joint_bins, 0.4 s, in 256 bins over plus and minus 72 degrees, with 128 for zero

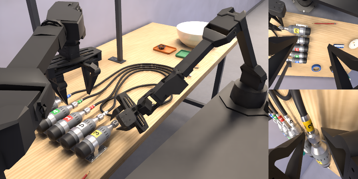R joints 67 33 97 -69 30 24, 361 7 46, 64 33 -69, -73 -3 -69, 36. L joints 51 4 80 -2 98 50, 303 186 284, 1 4 -100, 0 100 4, 66. Camera -145 470 613, 57 -63 -53, -75 -66 0

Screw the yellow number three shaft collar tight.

136 136 136 68 152 178 104 128 128 128 128 128 128 255
